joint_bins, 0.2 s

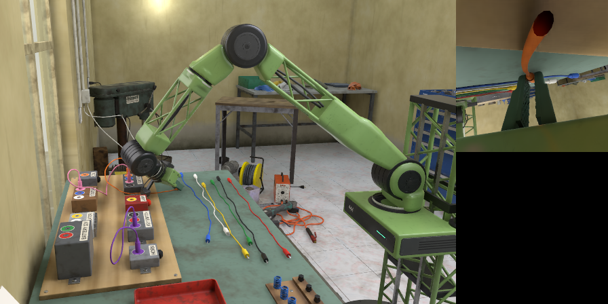R joints 2 49 94 -35 80 -26, 792 -162 856, -55 -54 -63, 70 -72 1, 10. Torso joints 550. Base. Camera 882 1216 1374, -18 -95 -27, -98 18 2

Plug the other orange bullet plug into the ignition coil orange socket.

129 123 127 131 126 125 0 128 128 128 128
